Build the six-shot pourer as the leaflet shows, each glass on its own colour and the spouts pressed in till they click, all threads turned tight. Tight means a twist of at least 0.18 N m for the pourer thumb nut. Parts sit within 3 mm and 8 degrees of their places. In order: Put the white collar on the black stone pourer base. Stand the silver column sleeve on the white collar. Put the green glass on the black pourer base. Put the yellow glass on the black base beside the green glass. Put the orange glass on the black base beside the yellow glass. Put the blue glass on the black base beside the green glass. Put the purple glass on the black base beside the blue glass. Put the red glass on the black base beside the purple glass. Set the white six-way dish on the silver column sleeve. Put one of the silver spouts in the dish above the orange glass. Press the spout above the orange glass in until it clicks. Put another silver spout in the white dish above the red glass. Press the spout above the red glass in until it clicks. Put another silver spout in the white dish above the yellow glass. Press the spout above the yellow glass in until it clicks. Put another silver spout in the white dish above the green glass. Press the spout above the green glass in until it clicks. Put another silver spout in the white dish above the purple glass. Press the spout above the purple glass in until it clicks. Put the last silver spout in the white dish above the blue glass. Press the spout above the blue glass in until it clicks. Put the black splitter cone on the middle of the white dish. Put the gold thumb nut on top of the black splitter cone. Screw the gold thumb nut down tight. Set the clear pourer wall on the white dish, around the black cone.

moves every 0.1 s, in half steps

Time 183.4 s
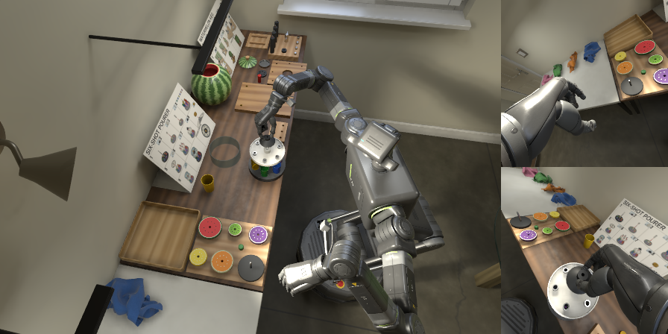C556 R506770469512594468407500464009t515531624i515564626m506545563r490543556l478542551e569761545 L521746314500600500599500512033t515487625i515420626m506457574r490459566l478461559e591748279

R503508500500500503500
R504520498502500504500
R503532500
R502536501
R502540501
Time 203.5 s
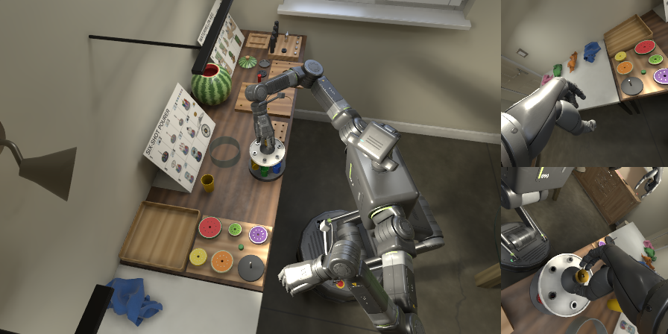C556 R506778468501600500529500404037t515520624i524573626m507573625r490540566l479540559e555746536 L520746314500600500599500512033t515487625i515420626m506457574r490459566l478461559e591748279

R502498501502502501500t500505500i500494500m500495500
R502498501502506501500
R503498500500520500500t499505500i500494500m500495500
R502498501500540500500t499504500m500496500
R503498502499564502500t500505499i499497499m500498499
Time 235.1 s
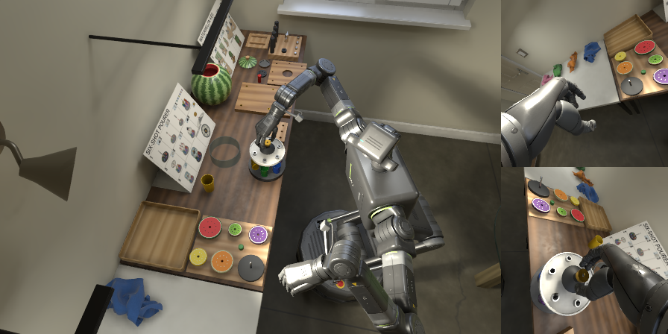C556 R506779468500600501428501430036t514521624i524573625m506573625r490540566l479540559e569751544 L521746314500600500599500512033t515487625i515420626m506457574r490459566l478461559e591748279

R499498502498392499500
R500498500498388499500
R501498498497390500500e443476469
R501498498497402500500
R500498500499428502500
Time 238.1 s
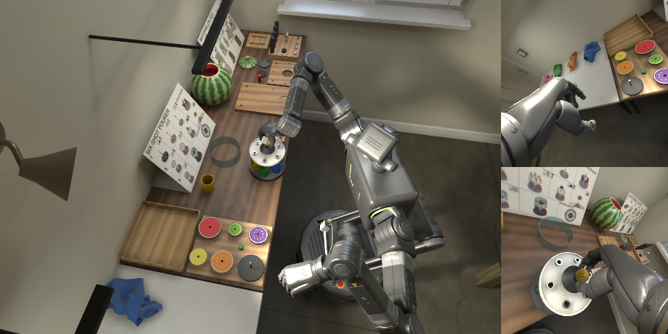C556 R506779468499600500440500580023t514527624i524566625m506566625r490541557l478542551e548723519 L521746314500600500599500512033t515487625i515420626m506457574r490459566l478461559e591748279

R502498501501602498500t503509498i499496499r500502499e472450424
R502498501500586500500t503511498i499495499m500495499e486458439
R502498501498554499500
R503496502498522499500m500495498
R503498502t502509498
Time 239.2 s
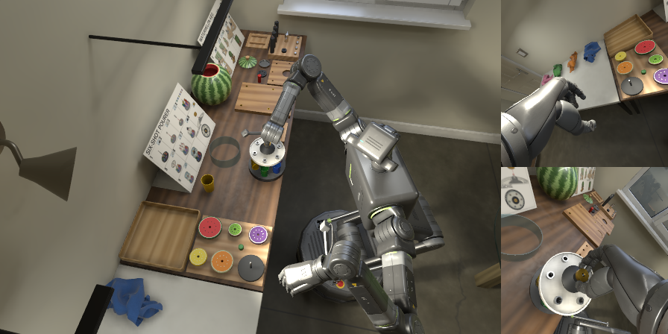C556 R506779468500600500500500600025t515527624i524567626m506567625r490543556l478542551e544715508 L521746314500600500599500512033t515487625i515420626m506457574r490459566l478461559e591748279

R503498502500430500500t500498500i500502500m500502500e525508539
R503498502497404500500t500497500i500503500m500503500
R503498502497384500500t500495500i500505500m500506500r500499502l500499502e550538583
R502500501500376500500m500504500r500498506l500498505e550572600
R502498501500376500500r500499504l500499504
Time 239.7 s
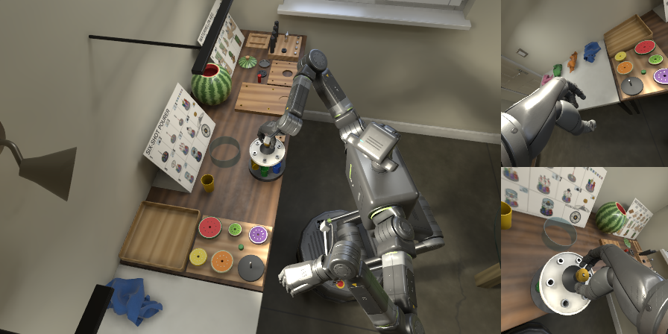C556 R506779468501600499433501575034t515523624i524571625m506572625r490542557l478541552e553723524 L521746314500600500599500512033t515487625i515420626m506457574r490459566l478461559e591748279

R500500503500376500500r500497504e557616598
R502498504499380502500r500498504l500500502
R502500504499386502500
R503498502499390502500
R502498501497392500500r500501502l501500502
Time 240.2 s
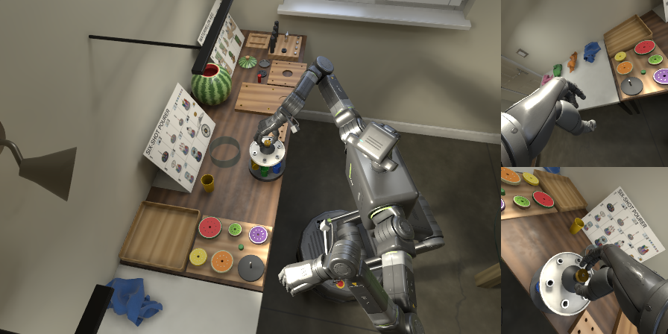C556 R506779468500600501404500471037t515521624i524573625m506573625r490539564l478540557e567747542 L521746314500600500599500512033t515487625i515420626m506457574r490459566l478461559e591748279

R500498500498394499500
R499498502498394499500e500512503
R500498500498392499500l500500501
R500498500497388500500l500499501
R500500500497386500500e446476472
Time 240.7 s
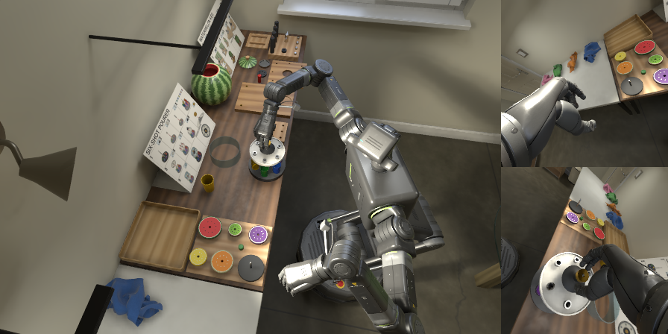C556 R506779468500600501467501406037t515521624i524573625m506573625r490540566l478540559e565751542 L521746314500600500599500512033t515487625i515420626m506457574r490459566l478461559e591748279

R500500500499394502500
R501498498500410500500
R501498498500446500500
R502498501500478500500
hold
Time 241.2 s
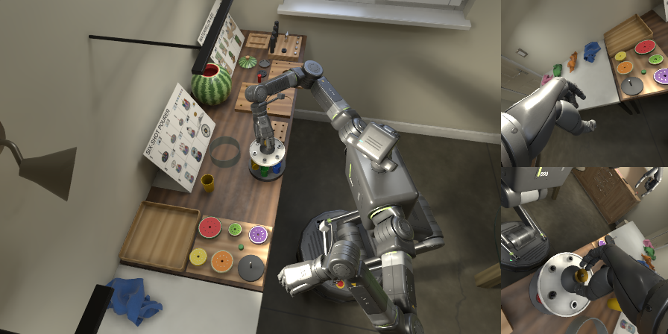C556 R506779468500600500528500404037t515521624i524573625m506573625r490540566l478539559e554747536 L520746314500600500599500512033t515487625i515420626m506457574r490459566l478461559e591748279

hold
hold
R500498500500504500500t500505500i500495500m501495500
R501498498500512500500
R503498500500532500500t500505500i500495500m500495500
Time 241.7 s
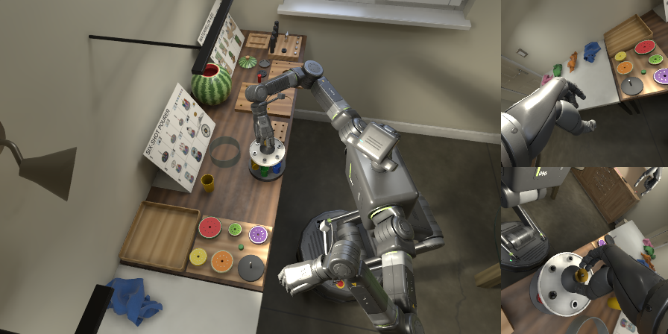C556 R505779468500600500527500404032t515523624i524570626m506570626r490540566l478539559e555747536 L520746314500600500599500512033t515487625i515420626m506457574r490459566l478461559e591748279

R503498502500552500500t500501500i500499500m500499500
R503498502500576500500t501506499i499497499m500497499r500500499l501500499e553512530
R503498500500594500500t502514496i499493498m500493497r500500497l501500497
R503496500499600502500t502517495i499491498m499492497
R503498500499598502500r500500497l501500497
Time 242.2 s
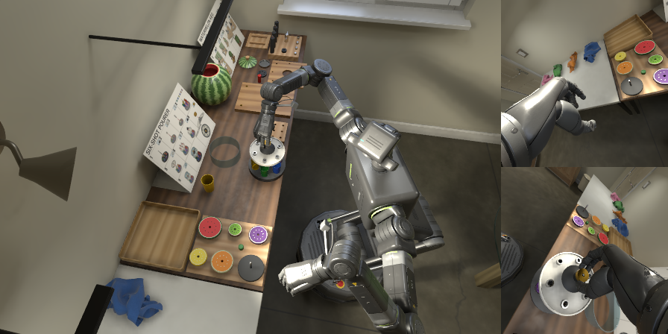C556 R506780468501600500460500408023t514528624i524566625m506566625r490540563l479539557e566750543 L521746314500600500599500512033t515487625i515420626m506457574r490459566l478461559e591748279

R501496498500594500500r500500497l501501498
R501496498500592500500t502513497l501501498
R501496498502592501500i499493498r500500497l500500498e496478495
R501496498502592501500t503512497i499494498m500495498l500500498
R501498498500594500500t503511498i499495499m501496499r500501497l500500498
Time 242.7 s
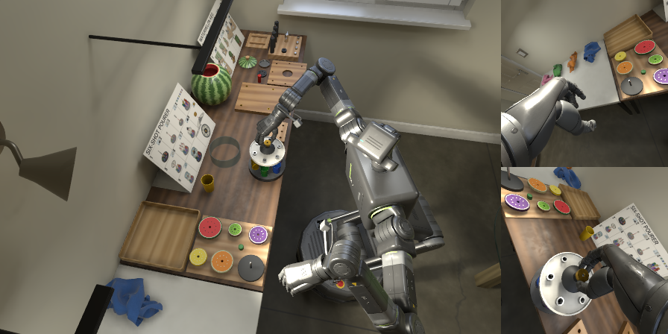C556 R506779468500600500406500465022t514528624i524566625m506565625r490540560l479540554e568748543 L521746314500600500599500512033t515487625i515420626m506457574r490459566l478461559e591748279

R500498500500598500500t503510498l500501498e455436463
R500498500500604500500i499496499m500496499
R501498498503608500500t503508498r499501498l500501499e433414432
R501498498503612500500t504507498i499497499m499497499l500501499
R500498500503610500500t504506499m500497499r500501499e435424413
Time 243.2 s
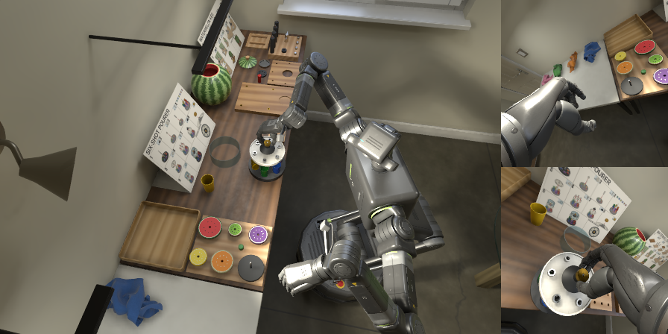C556 R506779468500600499414500552024t513527624i524566625m506566625r490541557l478541551e554731530 L521746314500600500599500512033t515487625i515420626m506457574r490459566l478461559e591748279

R502498501501598498500t505506499r500502500
R503498502501580498500t503508498m500496498
R503498502501548498500t504509498m500495498
Rt503509498r500500499
R505498504501504498500t502510498i499496499m500494498
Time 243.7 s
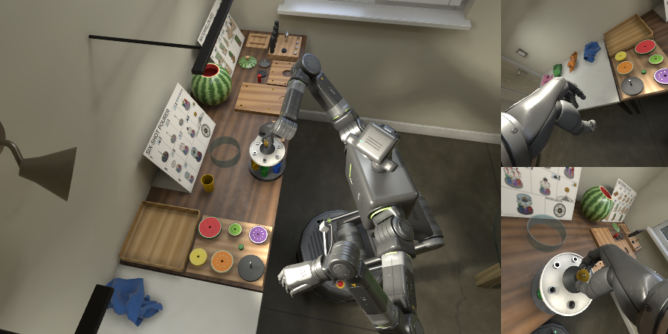C556 R505779468499600500455500589023t515528624i523565625m507567625r490543556l478541551e546723518 L520746314500600500599500512033t515487625i515420626m506457574r490459566l478461559e591748279

Rm499493498
Rt502511498i499495499
R503498502500498500500t501505499i500498500m500497499
R503498502500492500500t500500499i501500500m501500500
R503498502500478500500t500499500i500501500m501501500
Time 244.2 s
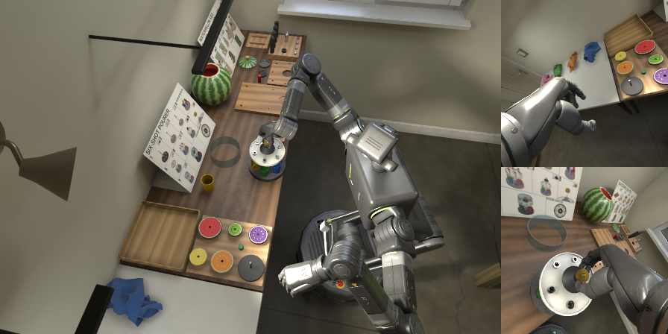C556 R505779468499600500452500588025t516527624i524566625m507567625r490543556l478541551e546723518 L521746314500600500599500512033t515487625i515420626m506457574r490459566l478461559e591748279

R503498502501458498500t500498500i500502500m500502500
R503498502498432499500t500498500i499502500m500503500e537526550
R503500502498404499500t500498500i500503500m500503500
R502498501500386500500t500496500i500504500m500503500r500499502l500499501
R500498503500382500500m499503500r500497503l501498503
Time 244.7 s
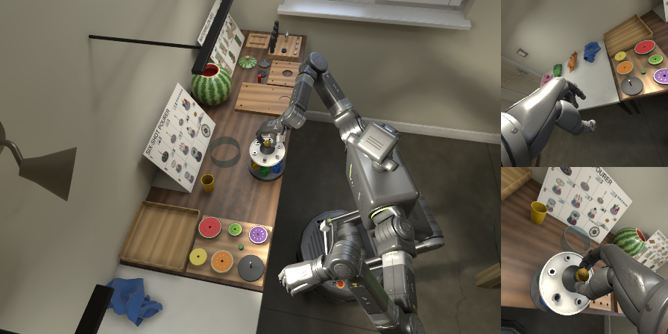C556 R506779468501600500409501542031t516524624i524570625m507571625r490542556l478541551e556733532 L521746314500600500599500512033t515487625i515420626m506457574r490459566l478461559e591748279

R500498503499384502500t499497500i500503500r500498506l500498505e573586570
R500498503499388502500r500499504
R502498501499396502500r500500503l500500502
R502498501497412500500r500500502l501500502
R500498500497434500500r500500502
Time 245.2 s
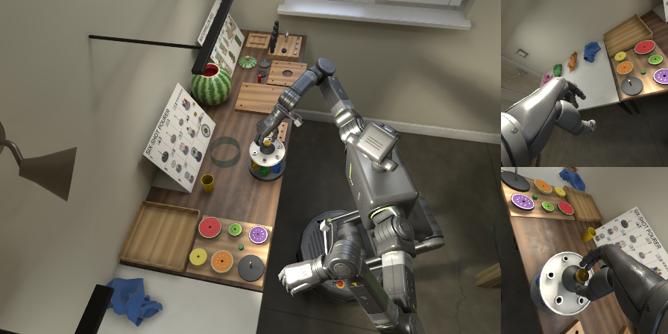C556 R506779468500600501415501448037t515521624i524573625m506573625r490540563l479539557e569750544 L521746314500600500599500512033t515487625i515420626m506457574r490459566l478461559e591748279

R500496500497466500500r500500502
Rr500500502l500500502
Rr500500502
Rr500500502l500500502
Rt500502500i500498500m500498500
Rt500507500i500492500m500492500
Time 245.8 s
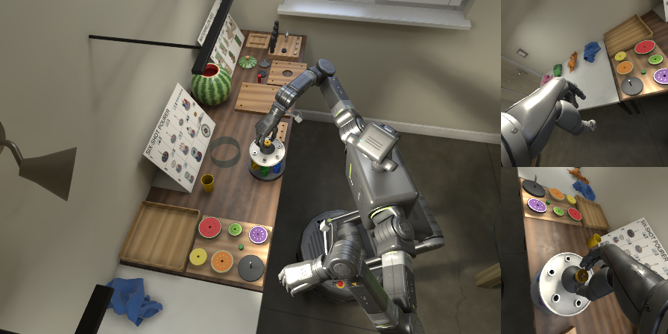C556 R506779468500600500420500441036t515521624i524572625m506573625r490540566l479539559e569751544 L521746314500600500599500512033t515487625i515420626m506457574r490459566l478461559e591748279

R502500501t500511500i500488500m500488500
Rt500511500i500489500m500489500
Rt501505499i500499499m500499499
Rt502516495i498494497m500495496r500500497l500500498
Rt503527489i498489495m500490493l501500497
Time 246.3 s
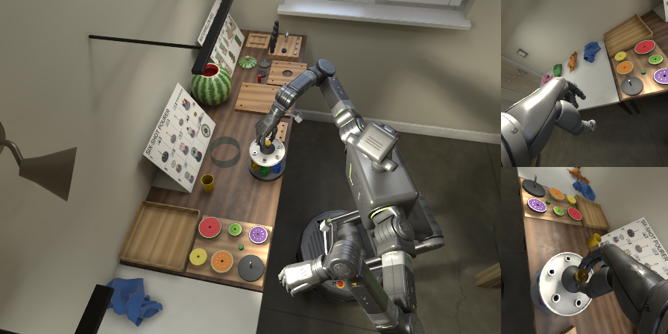C556 R506779468500600500420500441023t515528624i524566625m506566625r490540565l479539559e569751544 L521746314500600500599500512033t515487625i515420626m506457574r490459566l478461559e591748279

Rt503528489i498487495m499488494r500500497
Rt504529489i498484495m499485494r500500497l501501497
Rr500500497
Rr500500497l500500498
Rr500500497l500500498
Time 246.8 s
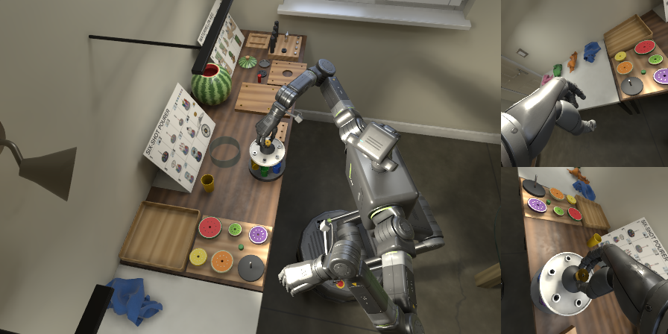C556 R506779468500600500420500441021t514528624i524564625m506565625r490540560l479540555e570751544 L521746314500600500599500512033t515487625i515420626m506457574r490459566l478461559e591748279

hold
Rr500501497l500501498
hold
hold
R502498501500512500500r499501499l500501499
R502498501500528500500
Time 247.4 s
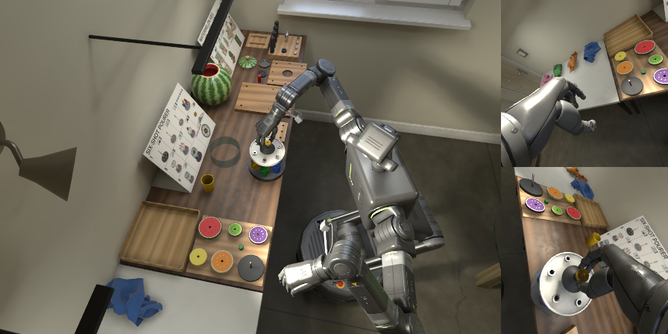C556 R506779468501600500417500445021t514529624i525564625m506565625r490541557l478541552e569751544 L521746314500600500599500512033t515487625i515420626m506457574r490459566l478461559e591748279

R502498501502544501500e495480494
R502498501502554501500r500501499
R502498501500560500500t506530488
R500498503500562500500
R500498503500556500500
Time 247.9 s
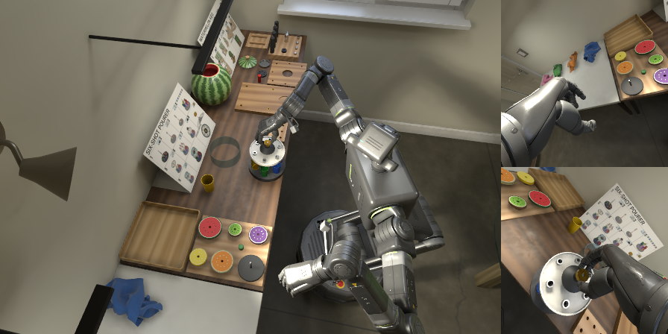C556 R506779468500600500401500484021t512529624i525564625m506565625r490542556l478541551e566746542 L521746314500600500599500512033t515487625i515420626m506457574r490459566l478461559e591748279

R502498501500546500500t509529489r500501500
R500498500500528500500
hold
hold
Rt511530488
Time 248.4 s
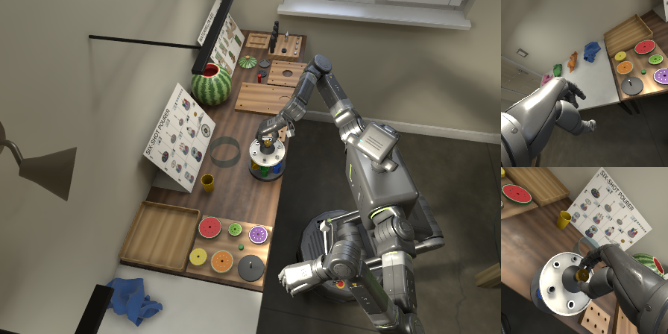C556 R506779468500600500400500505020t512529624i525563625m506565625r490543556l478541551e563742539 L521746314500600500599500512033t515487625i515420626m506457574r490459566l478461559e591748279

hold
R500498503500510500500
R502498501500528500500e486474485
R502498501500540500500
R502498501500546500500
